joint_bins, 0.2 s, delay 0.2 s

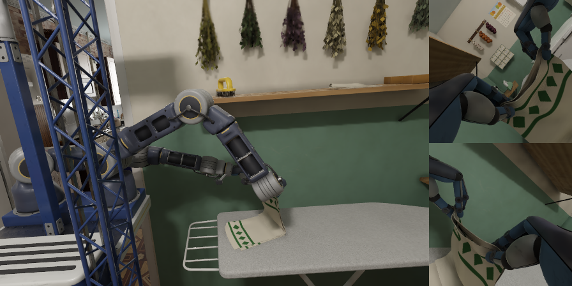R joints 103 57 0 90 -95 -63 61, 257 -707 1060, 55 2 -83, 63 -66 41, 0, tips 12 30 105, 16 42 105, 4 42 107, -10 38 103. L joints -47 97 80 52 28 -3 -117, 363 -664 1057, -8 -63 -78, 10 77 -63, 0, tips 13 -32 105, 17 -44 106, 3 -40 105, -10 -38 102. Torso joints 715. Camera -562 -507 1470, 97 1 -24, -1 -100 -7

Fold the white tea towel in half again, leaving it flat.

134 138 131 131 130 118 94 0 128 128 128 128 128 128 128 128 128 128 128 128 132 131 124 133 125 131 128 0 128 128 128 128 128 128 128 128 128 128 128 128 128
